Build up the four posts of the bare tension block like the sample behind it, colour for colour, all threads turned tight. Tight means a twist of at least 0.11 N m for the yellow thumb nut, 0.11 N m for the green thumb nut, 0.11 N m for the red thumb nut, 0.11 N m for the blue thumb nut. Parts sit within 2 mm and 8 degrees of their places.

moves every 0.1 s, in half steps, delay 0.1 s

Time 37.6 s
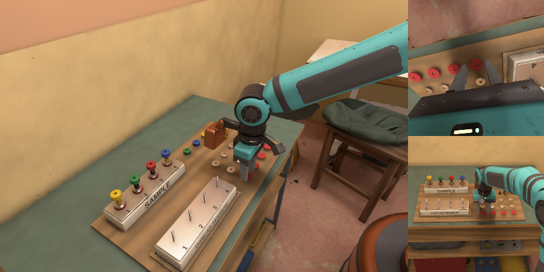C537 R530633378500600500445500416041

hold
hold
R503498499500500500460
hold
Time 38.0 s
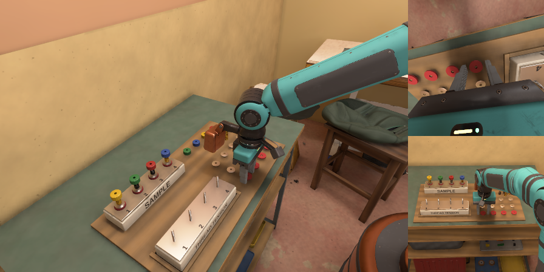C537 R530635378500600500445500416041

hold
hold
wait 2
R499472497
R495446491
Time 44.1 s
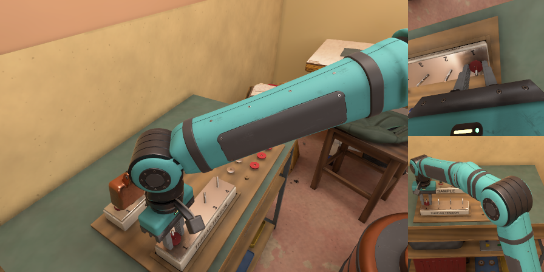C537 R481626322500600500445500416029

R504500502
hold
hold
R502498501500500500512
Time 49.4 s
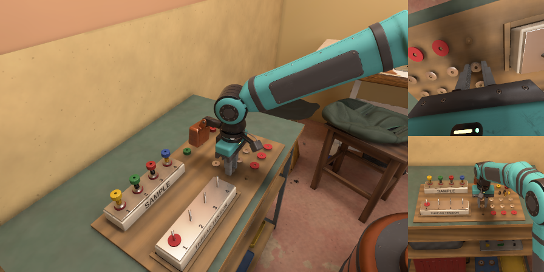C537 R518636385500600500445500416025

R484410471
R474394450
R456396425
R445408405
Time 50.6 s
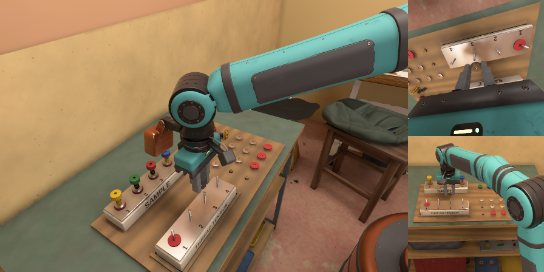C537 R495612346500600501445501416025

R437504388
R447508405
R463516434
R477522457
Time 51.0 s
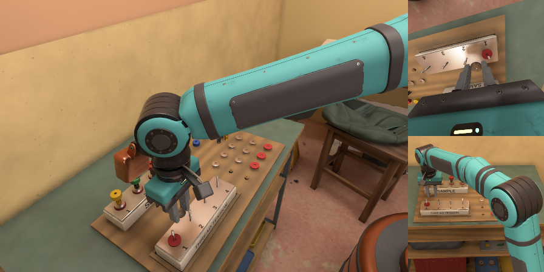C537 R484613327500600501445501416025

R488518482
R497510492
hold
hold
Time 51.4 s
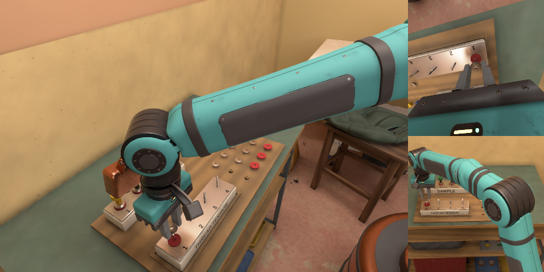C537 R481616322500600500445501416025

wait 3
R503496503
hold
hold
R503498503
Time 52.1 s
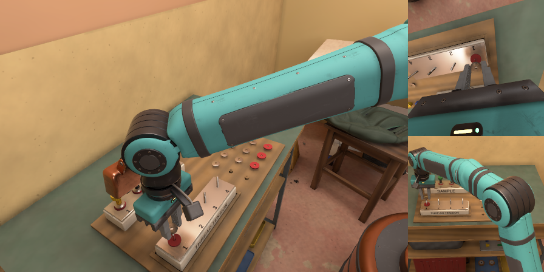C537 R481616322500600500445500416025

R504500502
R504502502
R504506502
R502510501
R502512501
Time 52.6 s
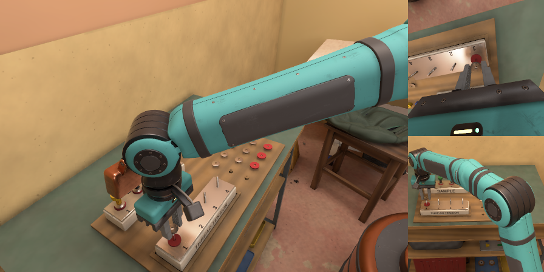C537 R481617322500600500445500416025

R502512501
R504514502
R504514502
R502514501
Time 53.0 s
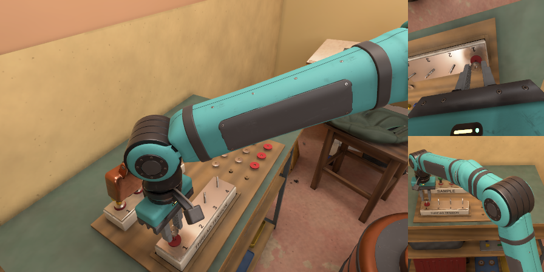C537 R481619322500600500445500416025

R502514501
R502514501
R504514502
R504512502
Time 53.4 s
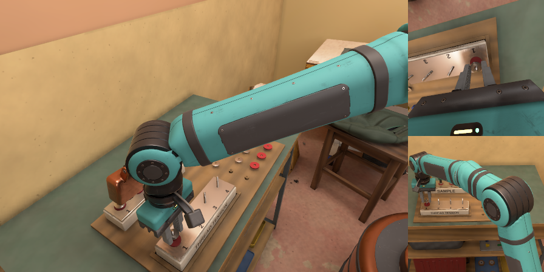C537 R481622322500600500445500416025

R504512502
R504512502
R504514502
hold
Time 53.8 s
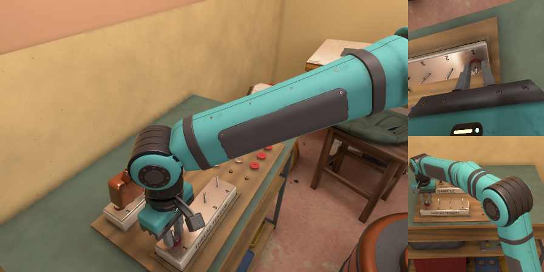C537 R481624322500600500445500416025

hold
hold
hold
R501498503500500500512
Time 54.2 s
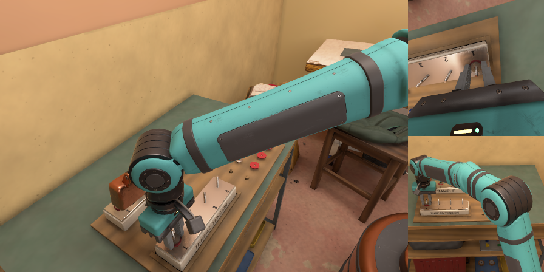C537 R481625322500600500445500416025

hold
hold
R502496501
hold
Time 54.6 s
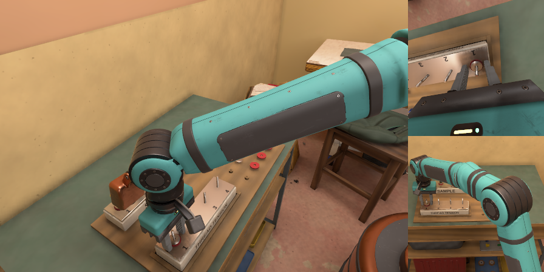C537 R481626322500600500445500416037

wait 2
R502472501
R504446502
R505420509
R511414524
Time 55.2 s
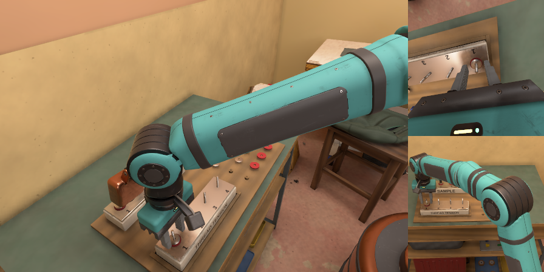C537 R481621322500600500445500416037

R522434555
R534458589
R543480617
R550492633
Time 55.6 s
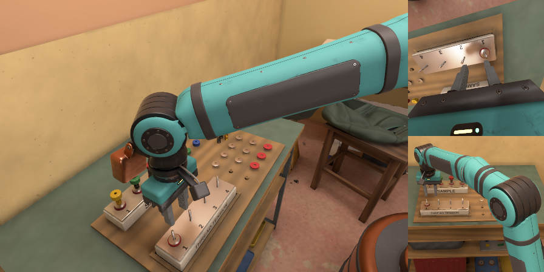C537 R484612331500600500445500416037

R553496640
R554498641
R554502643
R553508640
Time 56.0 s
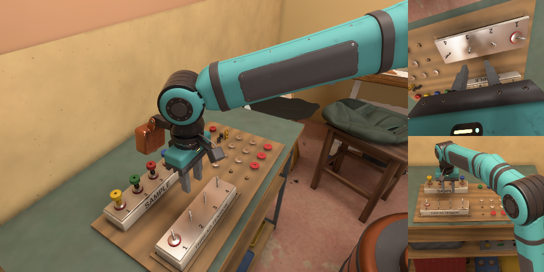C537 R492612352500600500445500416037

R553522639
R551538633
R549552628
R546560620
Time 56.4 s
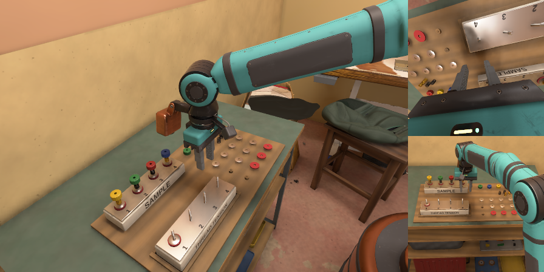C537 R500615374500600500445500416037

R540562604
R533560584
R521552557
R514544532
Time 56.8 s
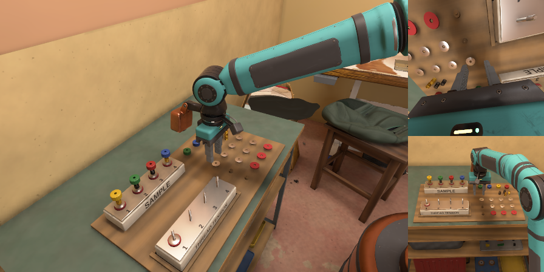C537 R506625390500600500445500416037

R507528514
hold
hold
hold
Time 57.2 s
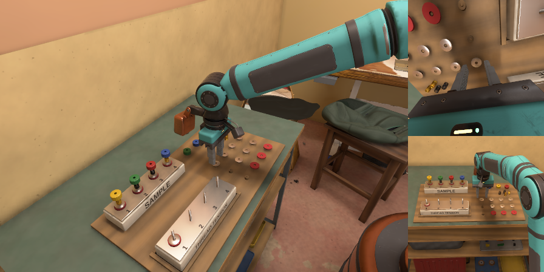C537 R507630393500600500445500416037

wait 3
R501498498
hold
hold
R501510498
R501522498
R501528498
R501526498
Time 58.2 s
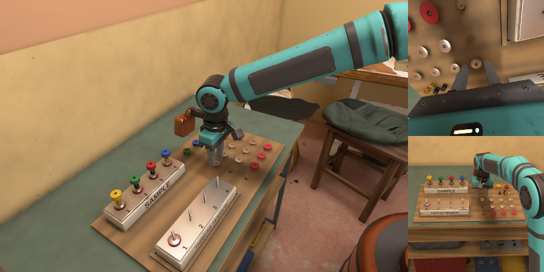C537 R507632393500600500445500416037

R501516498
hold
hold
R501498498500500500463
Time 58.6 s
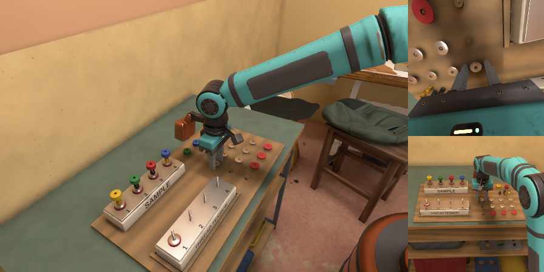C537 R507635393500600500445500416037

hold
hold
hold
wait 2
R502472496
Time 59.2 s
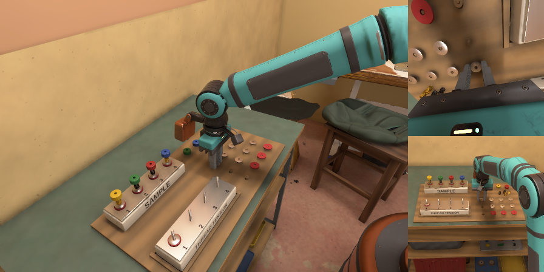C537 R507636392500600500445500416025

R498446488
R488420462
R477408433
R466410402
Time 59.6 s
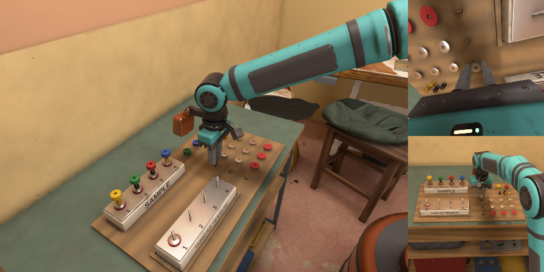C537 R506628390500600500445500416025

R460416387
R456430374
R452444368
R452462364
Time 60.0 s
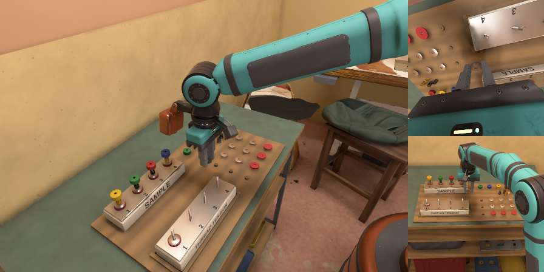C537 R499615372500600501445501416025

R452478359
R451490357
R451496357
R450498359
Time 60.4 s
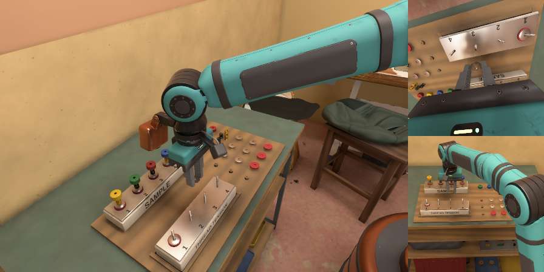C537 R491612351500600501445501416025

R451498366
R458502380
R464506397
R477514427
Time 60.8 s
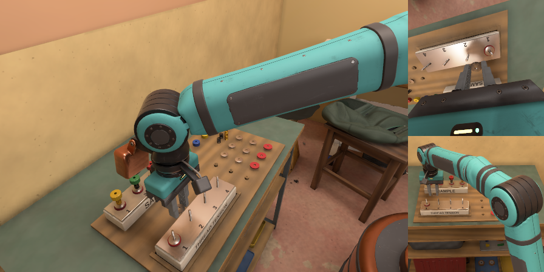C537 R484612330500600501445501416025

R485522454
R494518478
hold
hold
